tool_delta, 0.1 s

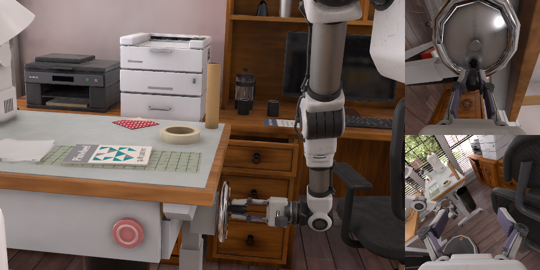R 786 104 1254, -83 36 42, 54 35 77, 96. L 115 530 1156, -98 4 18, 0 -98 21, 23. Camera 1287, 1 27 96, 100 -4 0

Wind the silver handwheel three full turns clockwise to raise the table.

R500499500500500500500 L516464498510493563477
